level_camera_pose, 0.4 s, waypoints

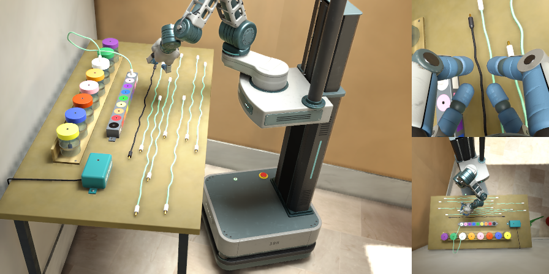R -122 910 1683, -17 73 67, 36 67 -64, 30, tips 0 -25 158, 24 0 157, 0 24 157, -25 0 157. Base. Camera 1049, 4 61 79, 100 -6 0
R470728671483573567536567436030t500500500i500500500m500500500r500500500 B500500500

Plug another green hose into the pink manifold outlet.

R476744672503560580569557455030
